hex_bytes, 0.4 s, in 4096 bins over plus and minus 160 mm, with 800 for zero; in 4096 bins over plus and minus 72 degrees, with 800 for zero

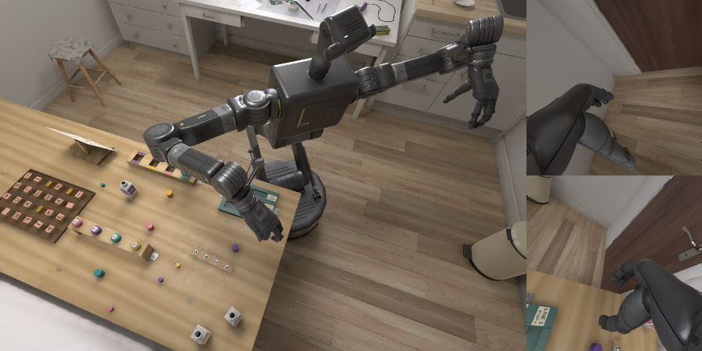R 24 749 300, 0 100 1, 81 0 -59, 58, tips 15 10 125, 24 84 126, 7 83 126, -10 40 66, -22 39 60. L 628 566 616, 0 100 0, -33 0 94, 96, tips 15 12 123, 21 -106 124, 4 -106 125, -13 -107 122, -28 -104 102. Base. Camera 901, 2 84 55, 100 -2 0

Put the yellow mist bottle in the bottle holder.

2938B98477F47FCB2D64C800800800800800800800800800800800800800800800800800800800800800000800800800800800800800800800800800800800800800800800800
